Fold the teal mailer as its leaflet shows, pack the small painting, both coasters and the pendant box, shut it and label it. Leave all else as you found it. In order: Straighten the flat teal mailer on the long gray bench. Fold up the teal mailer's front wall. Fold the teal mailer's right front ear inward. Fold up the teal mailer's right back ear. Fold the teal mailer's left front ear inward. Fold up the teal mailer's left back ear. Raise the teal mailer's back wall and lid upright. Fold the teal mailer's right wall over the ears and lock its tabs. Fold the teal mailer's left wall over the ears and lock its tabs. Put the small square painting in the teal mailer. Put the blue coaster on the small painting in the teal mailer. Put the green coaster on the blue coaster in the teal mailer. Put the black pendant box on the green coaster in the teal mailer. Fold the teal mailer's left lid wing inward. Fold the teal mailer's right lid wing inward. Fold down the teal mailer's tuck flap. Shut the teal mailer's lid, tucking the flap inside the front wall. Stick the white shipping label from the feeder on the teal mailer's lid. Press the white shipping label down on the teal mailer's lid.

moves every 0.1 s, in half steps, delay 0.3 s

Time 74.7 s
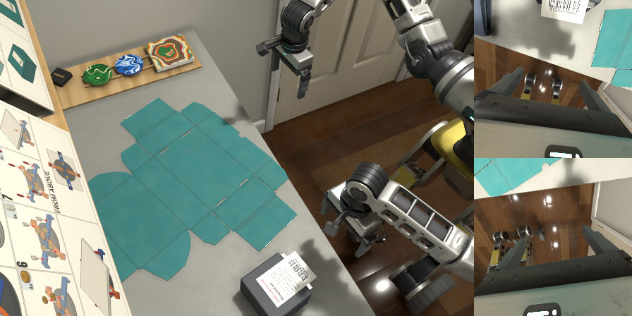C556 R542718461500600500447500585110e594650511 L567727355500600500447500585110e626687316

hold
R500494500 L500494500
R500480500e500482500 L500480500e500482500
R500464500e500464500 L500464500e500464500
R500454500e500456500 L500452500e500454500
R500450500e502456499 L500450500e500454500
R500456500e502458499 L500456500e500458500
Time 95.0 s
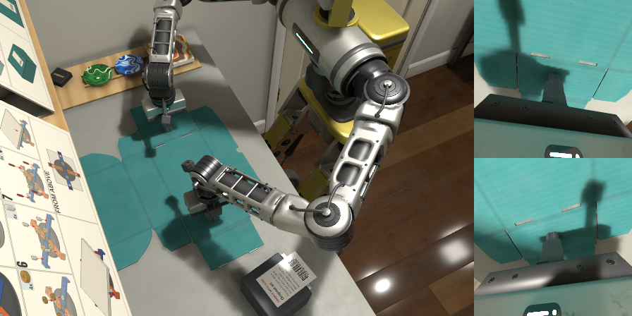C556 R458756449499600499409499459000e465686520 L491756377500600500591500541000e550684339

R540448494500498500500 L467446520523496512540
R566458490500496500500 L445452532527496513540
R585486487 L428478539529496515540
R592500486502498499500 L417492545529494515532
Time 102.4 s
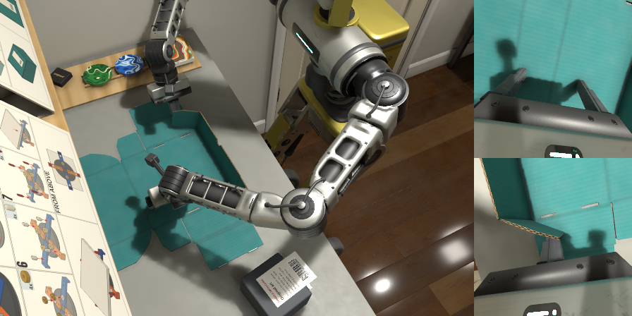C556 R465752452518593467412500453000e471686539 L464755392482592534588500547100e540691348

R544506465
R547506475
R545506488
R530504498
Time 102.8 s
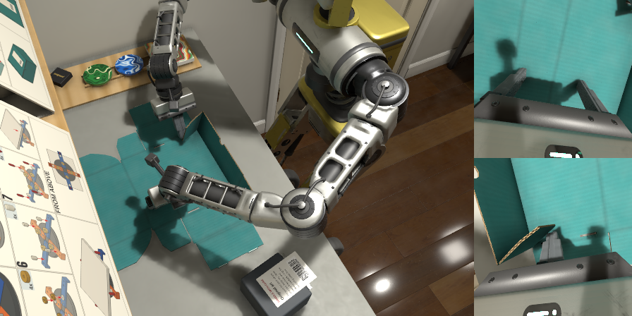C556 R470753439517593467412500453000e467688528 L464755392482592534588500547100e540691348

R482500507
R436496521
R423492549
R433488569502506499500
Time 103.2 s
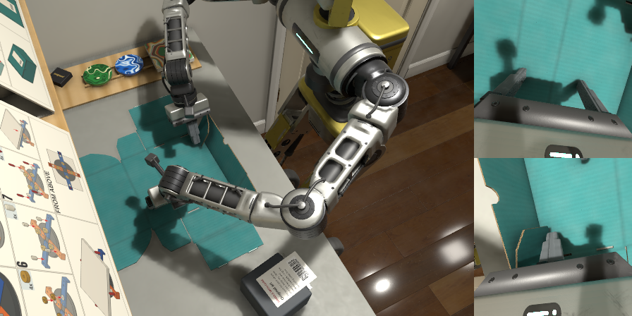C556 R480753436517593467412500453000e467690525 L464755392482592534588500547100e540691348

R436488558509532498500
R432490535516560494500e502478514
R430490524520572493500
R431490521520576493500
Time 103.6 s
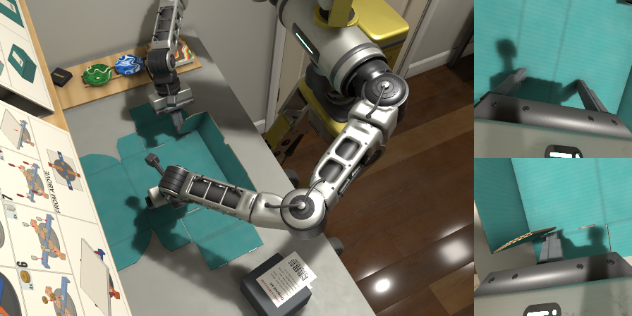C556 R466751446517593467411500455000e469687534 L464755392482592534588500547100e540691348

R428494512519576494500
R428496499522574494500
R431500488522574494500
R432504480519576494500e478492432
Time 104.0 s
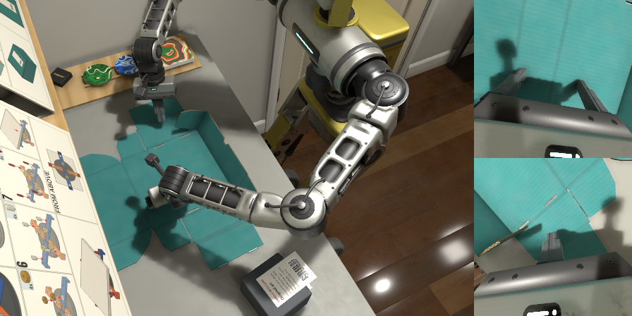C556 R452748453506596474400507504000e469683535 L464755392482592534588500547100e540691348

R435508477519576494500
R439510476519572494500
R452528481514556495500
R467542486510536496500
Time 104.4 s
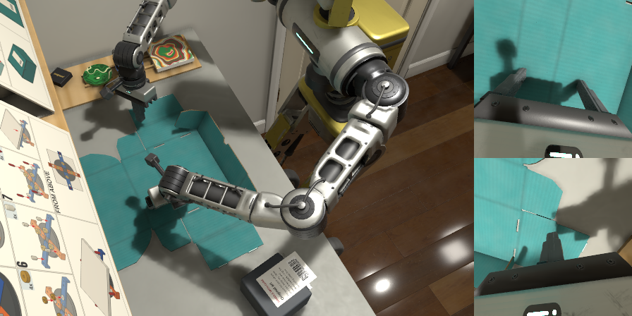C556 R437748451499599487419507558000e465682523 L464755392482592534588500547100e540691348

R483544493506518498500
R495532494
R501520489
R506508482
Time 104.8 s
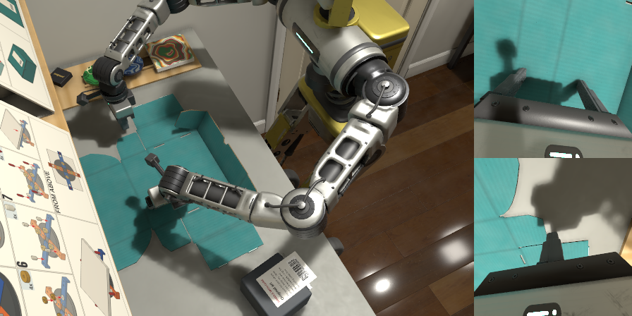C556 R427753447500600499451501587000e463684508 L464755392482592534588500547100e540691348

R505504485
R502502490
R504496489
R504488489
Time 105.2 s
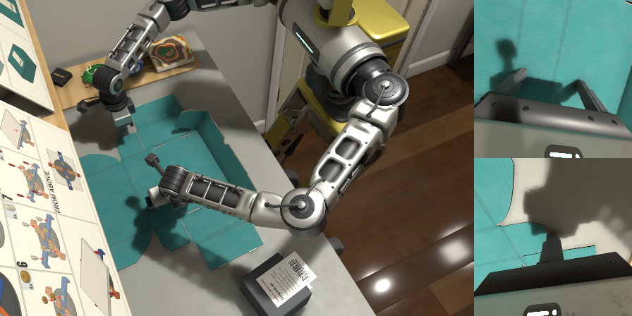C556 R427757446500600500453500588000e463686505 L464755392482592534588500547100e540691348

R505480488
R505476485
R509470479
R512466474
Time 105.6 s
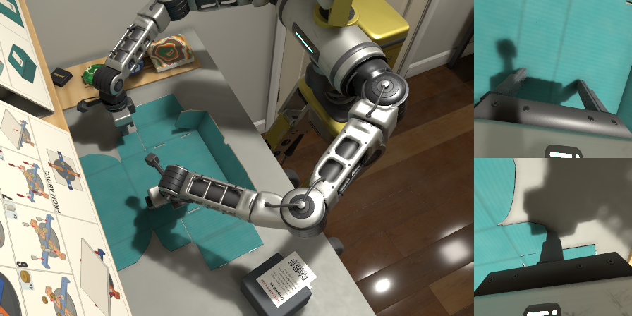C556 R427756446500600501453499589000e463686505 L464755392482592534588500547100e540691348

R516464467e496478490
R518466460
R522472455
R525480449
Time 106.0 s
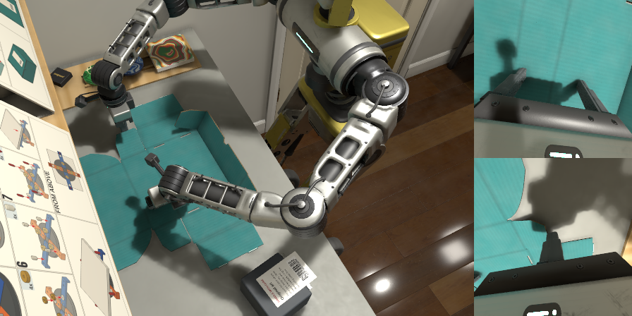C556 R427749444499600501454499589000e462683505 L464755392482592534588500547100e540691348

R528488447
R525490449497500500500
R523500448486500493500
R525510446475500487500
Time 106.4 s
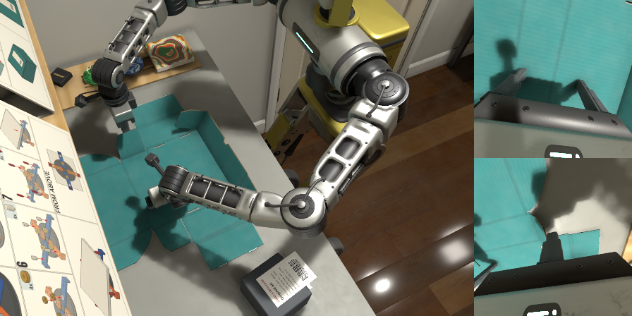C556 R432741436500600500453500588000e462679500 L464755392482592534588500547100e540691348

R523522451481500490500
R522532452493500495500
R518540460e507512462
R513544470
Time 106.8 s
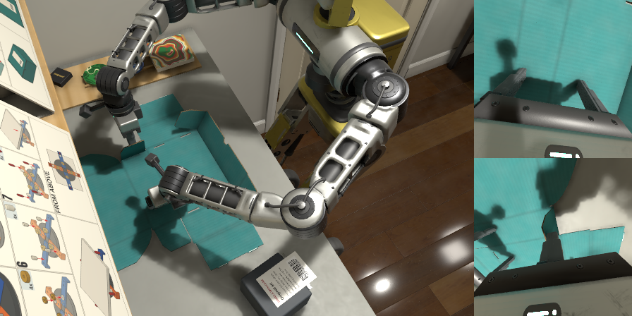C556 R438741425505599491453510588000e463681496 L464755392482592534588500547100e540691348

R507542481
R504530489
R497486503
R488444516
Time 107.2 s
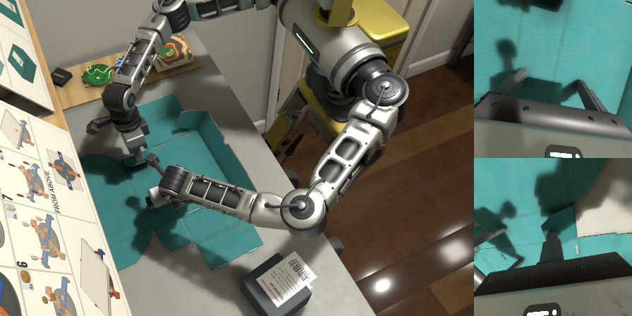C556 R442748416506599488454514587000e464685489 L464755392482592534588500547100e540691348

R474430541
R464440563503500500500
R457460575514500507500
R458478571523500512500e494466524
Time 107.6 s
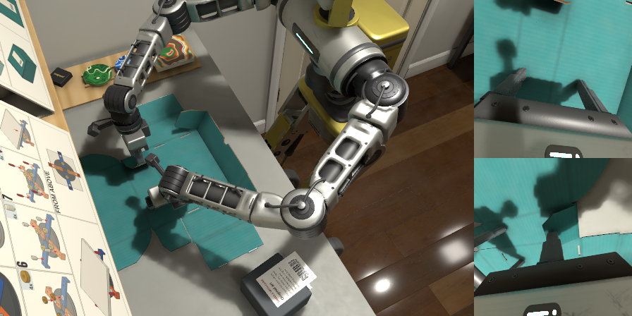C556 R442745417506599488454514587000e464684490 L464755392482592534588500547100e540691348

R473492545518500508500
R489498515508500503500
hold
hold
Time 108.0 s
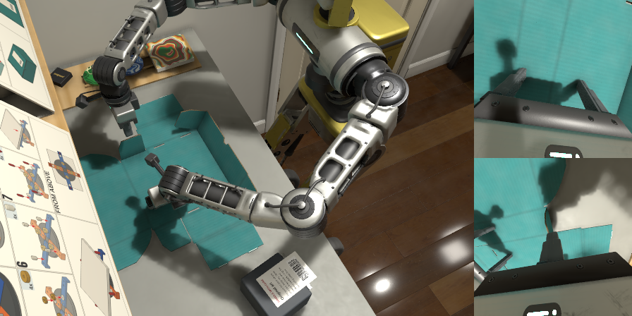C556 R434735432501600496453504588000e462677499 L464755392482592534588500547100e540691348

hold
hold
R497504497
R497506497
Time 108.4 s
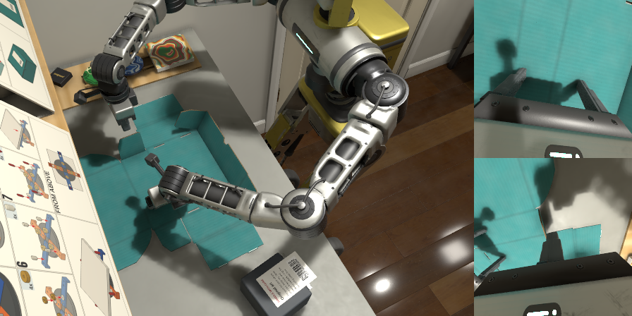C556 R433735434500600500453500588000e462676500 L464755392482592534588500547100e540691348

hold
hold
hold
R518490487500464500540
R540478476500426500540
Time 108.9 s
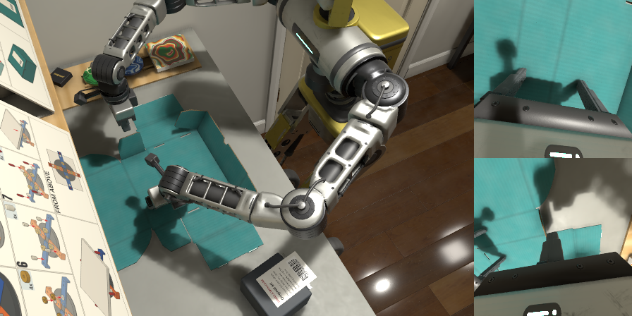C556 R433735434500600500453500588000e462676499 L464755392482592534588500547100e540691348

R553482472502414499540
R556496475502414499540 L503530500
R556508475500414500540e501498492 L503510500
R554518477500414500522e501502486 L508484501497502500460
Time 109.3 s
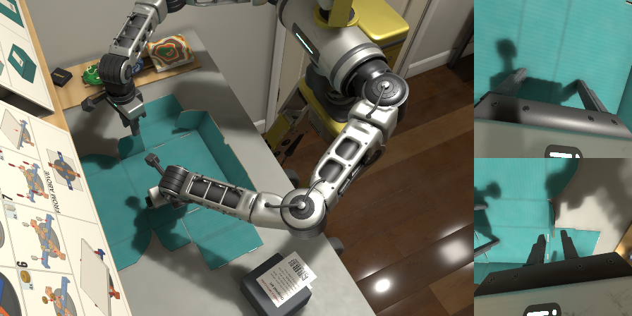C556 R439732430499600500425500567040e462675499 L464755392482592534588500547100e540691348

R545532482502414499500e502512487 L534456497500500500460
R536548487502416499500e504524489 L559438488500500500460
R522560489499422498500e504526489 L578456474500500500460
R510564494499434498500 L585478463500500500460
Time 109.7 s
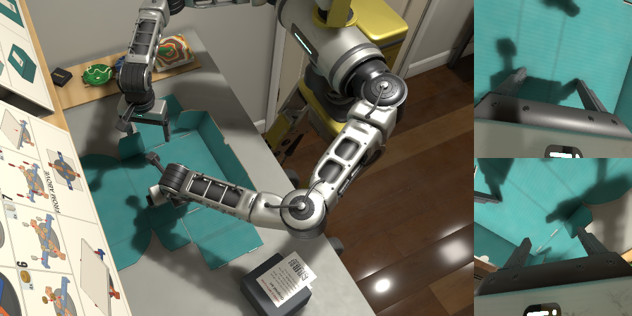C556 R451734425499600500400499507090e462675497 L466753392483593533589500547084e540690347

R506566498500460500500 L588492455500500500470
R504562499 L587498454
R500548500 L587502454
R497532500 L588504455
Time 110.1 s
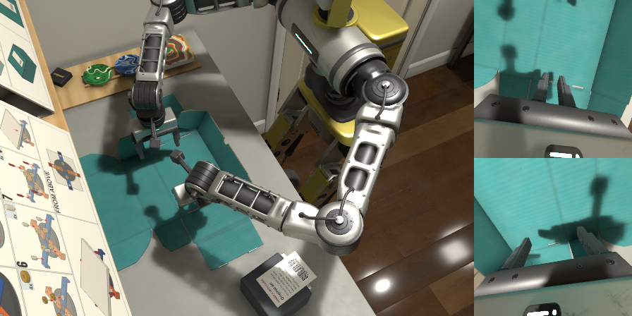C556 R455747423500600500411500455090e463680494 L483744386482593533588500547005e555685337

R500522500 L589508462
R500518500 L591512474
R501524502 L593520494
R501528502 L591522513
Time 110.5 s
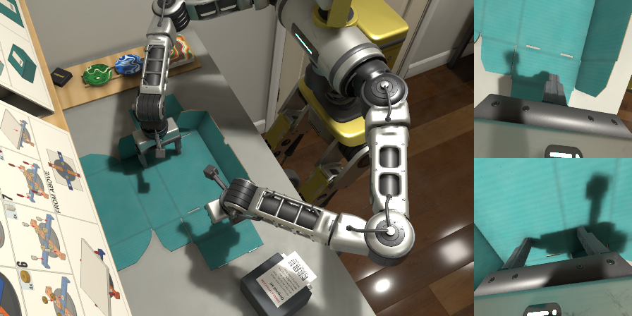C556 R456756423500600500412500453090e464686493 L502745376482593533588501547000e576683331

R501530502 L583522534
L570520553
L535516573
L499514581e449522494
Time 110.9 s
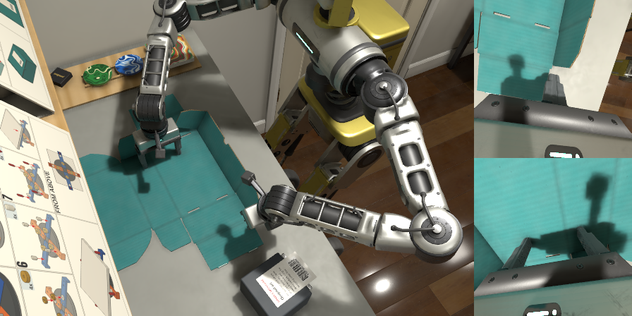C556 R455756423500600500412500453090e464686493 L523748376481593533588501547000e595680331

L480512547
L469510501
L450506461
L429502440
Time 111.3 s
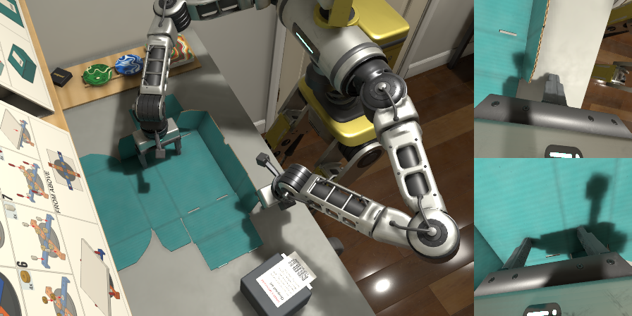C556 R455756423500600500412500453090e464686493 L529752392482593533588500547000e595681331

L414500450
L411500474
L416498501
L425498520
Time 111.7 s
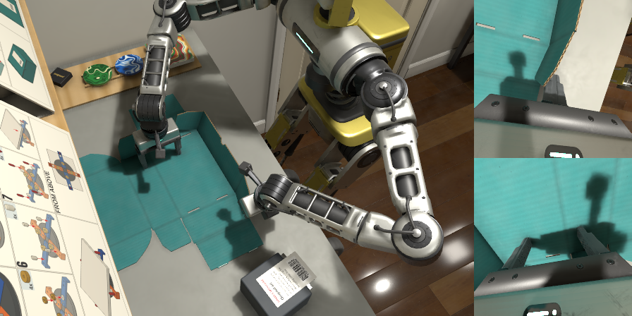C556 R455756423500600500412500453090e464686493 L517752383482593533588500547000e589683331

L438500538e427508513
L450502549
L465504554
L480506557
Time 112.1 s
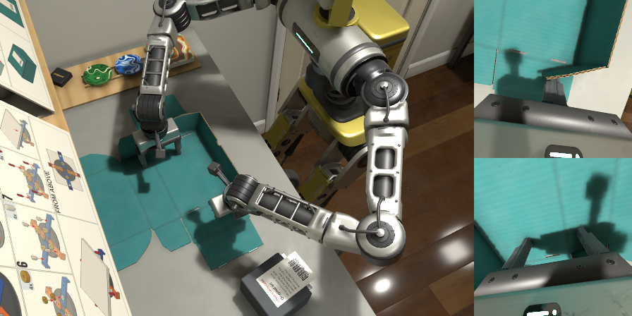C556 R455756423500600500412500453090e464686493 L500752385482593533588500547000e573686332

L495506555
L506506553
L514506543
L512504526
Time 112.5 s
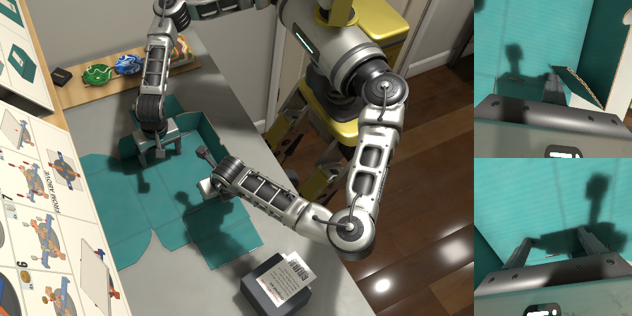C556 R455756423500600500412500453090e464686493 L494752397482593533588500547000e561689336

L496500480
L483494435
L499490411
L521490408500494497500
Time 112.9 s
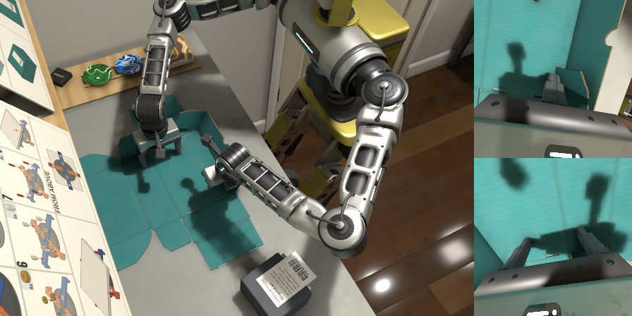C556 R455756423500600500412500453090e464686493 L497753405482593533588500547000e558691337

L513490414498468491500
L491490423496440483500e519480491
L479490428493428480500e499480496
L476490430493424480500e493486498
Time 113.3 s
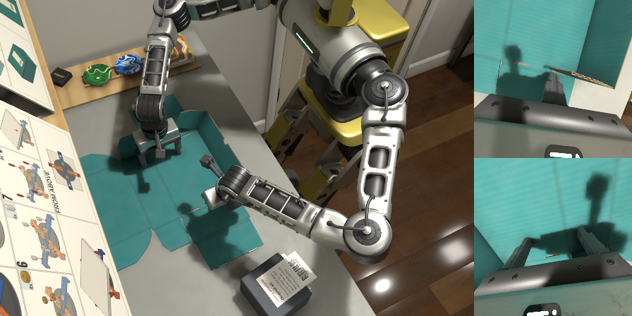C556 R455756423500600500412500453090e464686493 L498751386482593532586499552000e567687333

L470492436496424480500e479490503
L462496441496426480500e460492509
L453500449493426480500
L448504455493424480500
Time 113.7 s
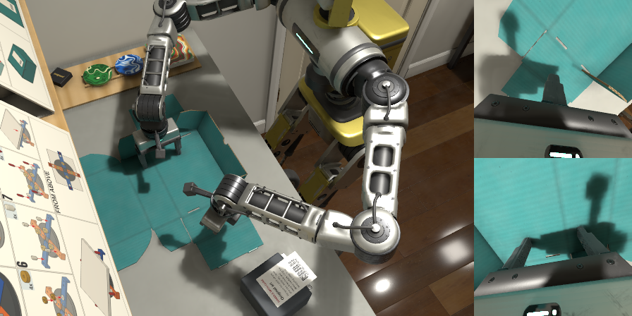C556 R455756423500600500412500453090e464687493 L494748370482597517545493589000e569683332

L443506459494424481500
L446512462494428481500
L457528469495444486500
L470542478496464490500
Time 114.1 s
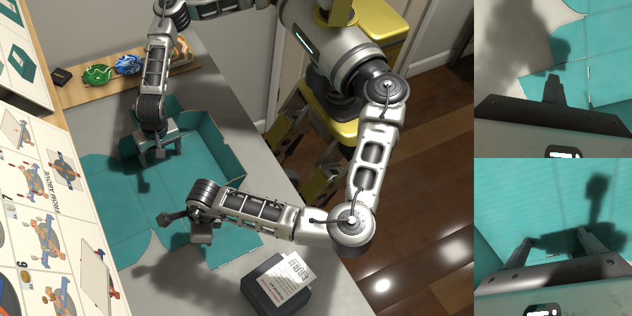C556 R455756423500600500412500453090e464686493 L484748360491599505489494599000e559682335

L485544489499482496500
L492532499
L492518509500500500500
L489508515e490496506
